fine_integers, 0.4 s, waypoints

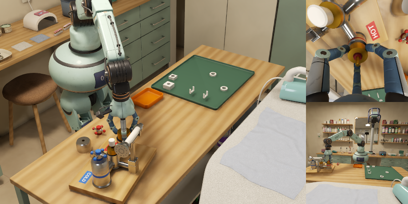R 532 -383 110, 0 0 -100, -67 74 0, 43, tips 0 -28 146, 27 15 147, -26 15 147. Base. Camera 1329 -1264 996, -51 67 -54, 81 59 -2
53172,-38253,11042,11226,-29326,-68,4301,0,-2795,14648,2693,1473,14747,-2567,1529,14723,0,0,0

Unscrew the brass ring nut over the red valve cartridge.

53115,-38207,11171,3245,-31250,-49,5678,0,-3721,14660,3196,1794,14667,-3132,1885,14639,-7,-2,-1
